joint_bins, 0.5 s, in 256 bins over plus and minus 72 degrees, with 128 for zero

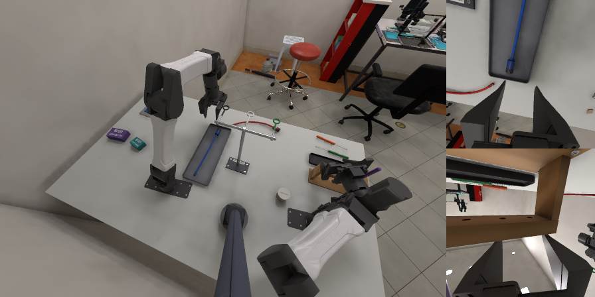R joints -45 -81 172 16 33 -29, 274 -328 913, 96 23 -16, -26 93 -25, 75. L joints 13 28 73 80 86 7, 395 203 907, -3 -6 -100, 11 99 -7, 56. Camera -92 17 1432, 52 13 -84, 25 -97 0

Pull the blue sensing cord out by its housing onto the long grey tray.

128 128 128 128 128 128 255 127 127 129 127 128 128 190
